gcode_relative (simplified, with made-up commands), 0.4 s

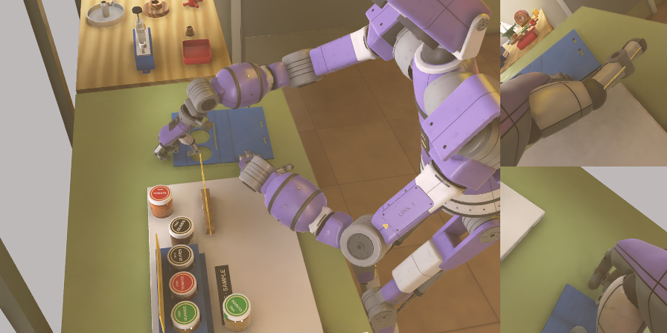R 618 -237 6, -13 0 -99, 99 -2 -13, 30, tips 16 16 107, 16 78 107, 6 44 75, -10 40 66. L 420 -127 -20, 2 -12 -99, 2 99 -12, 72, tips 109 -60 58, 27 -140 102, 4 -154 102, -15 -140 103. Base. Camera 584 834 1069, -11 -69 -72, -99 15 1

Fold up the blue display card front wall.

T1 G91 G1 X-10.0 Y0.9 Z-5.0 A0.0 B0.0 C0.0 S29.9
T2 G91 G1 X0.0 Y0.0 Z0.0 A0.0 B0.0 C0.0 S58.4
T2 M100 (middle) 1.2 -6.9 -9.4
